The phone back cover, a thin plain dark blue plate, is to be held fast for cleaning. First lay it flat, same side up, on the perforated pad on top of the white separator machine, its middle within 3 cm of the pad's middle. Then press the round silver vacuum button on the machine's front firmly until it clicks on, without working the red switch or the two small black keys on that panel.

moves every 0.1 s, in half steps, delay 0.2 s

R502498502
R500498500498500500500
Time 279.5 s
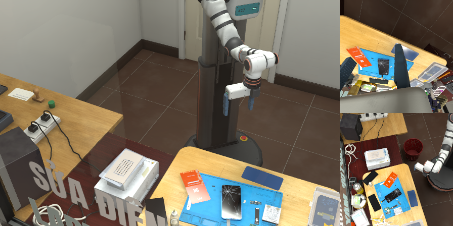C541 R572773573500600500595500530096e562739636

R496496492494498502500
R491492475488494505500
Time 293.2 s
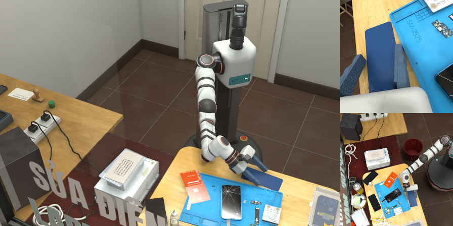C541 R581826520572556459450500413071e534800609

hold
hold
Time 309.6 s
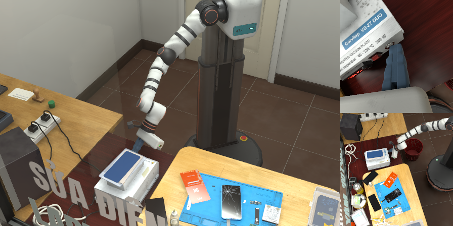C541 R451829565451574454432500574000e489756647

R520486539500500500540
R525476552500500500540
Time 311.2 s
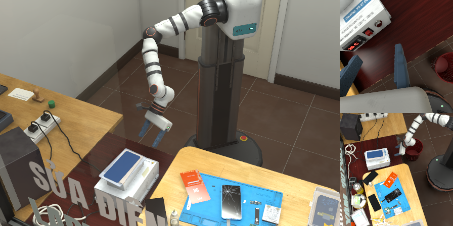C541 R460819582451574454432500573080e474734656

hold
hold
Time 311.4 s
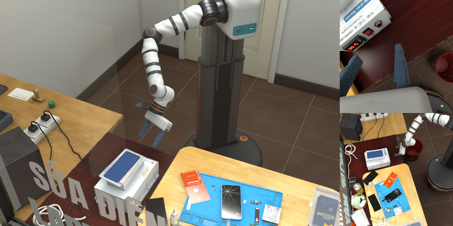C541 R460819582451574454432500573080e474734656

hold
hold
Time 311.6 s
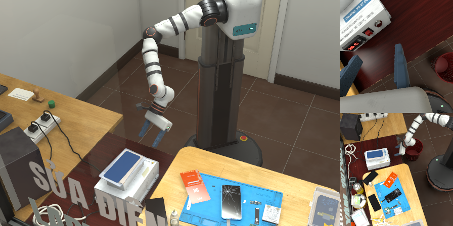C541 R460819582451574454432500573080e474734656

done
